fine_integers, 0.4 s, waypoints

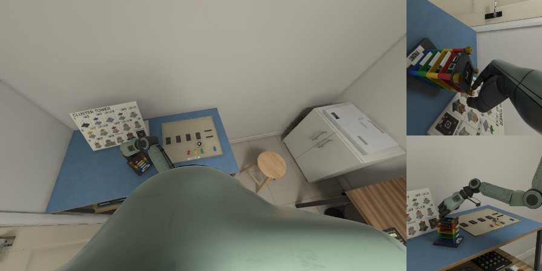R 590 355 156, 68 25 -68, -34 94 0, 11, tips 19 35 148, 21 78 150, 8 52 89, -13 48 80. Base. Camera 98 -14 941, 52 -11 -85, -20 -98 0
58979,35488,15591,-4020,22967,1758,1117,1920,3481,14824,2087,7779,14978,815,5237,8938,-1337,4842,7965,0,0,0

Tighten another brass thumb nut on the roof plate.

58981,35501,15609,-4649,22969,1985,1144,1909,3487,14826,2013,7819,14958,807,5251,8897,-1335,4846,8006,1,-4,0
